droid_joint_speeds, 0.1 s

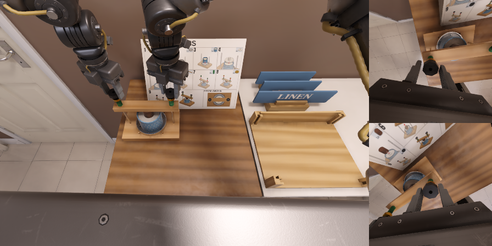R joints 122 -13 -124 89 -49 31 -143, 487 58 228, 0 0 -100, -38 -92 0, 39. L joints 116 34 -116 116 -71 15 148, 481 248 228, 0 0 -100, -35 -94 0, 45. Torso joints 816. Base. Camera 119 2 636, 52 1 -85, 2 -100 0

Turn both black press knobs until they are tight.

[0.00, -0.01, 0.00, -0.02, 0.00, 0.01, 0.00, 0.78, 0.00, 0.01, 0.00, -0.01, 0.00, 0.00, -0.01, 0.76, 0.000, 0.000, 0.000, 0.00]
